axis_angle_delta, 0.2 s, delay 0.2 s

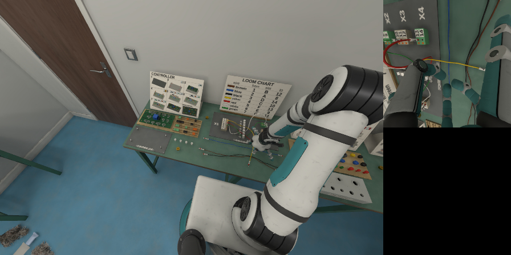R 501 -100 946, 27 -8 -96, -53 82 -22, 18, tips 0 -17 133, 113 -37 129, 10 13 133, -10 14 133, -113 -37 129. Base. Camera 11 204 1760, 53 14 -83, 25 -97 0

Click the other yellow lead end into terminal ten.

position: -1.4 -1.3 -0.8; rotation: 0.03 0.12 -0.99 17.1; gripper: 1.7; thumb: 0.0 0.0 -0.1; index: -0.1 0.0 0.0; middle: 0.0 0.0 0.0; ring: 0.0 0.0 0.0; little: 0.0 0.0 0.0
base: 0.0 0.0 0.0
